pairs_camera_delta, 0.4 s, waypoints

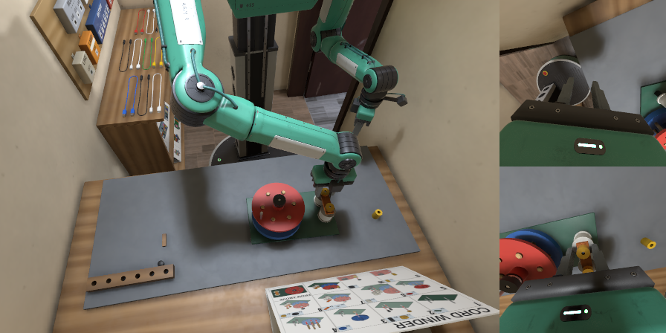R 231 77 836, 0 56 83, 100 -7 5, 35. L 375 -135 957, 0 56 83, -37 77 -52, 35. Base. Camera 851, 0 -56 -83

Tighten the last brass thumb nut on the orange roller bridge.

R: position x=+0 y=+1 z=+0 rotation rx=+0.3 ry=-27.6 rz=-41.2 | L: position x=+0 y=+0 z=+0 | base forward=+0 left=+0 turn_left=+0.0
